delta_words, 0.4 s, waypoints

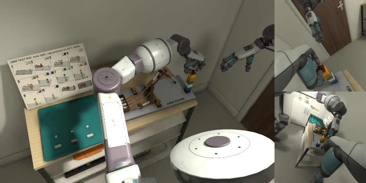R 605 793 903, -1 100 0, -100 -1 -1, 119, tips 21 -14 152, 30 130 154, 6 130 155. L 362 824 907, 6 100 2, -92 6 -39, 13, tips 24 -35 133, 26 -81 135, 9 -54 92. Base. Camera 1015, 3 75 67, 100 -4 0

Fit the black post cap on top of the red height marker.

R right 0t500500500i500500500m500500500 L up 13 cw 1 close 5t500496500i500505500m500500500 B500500500
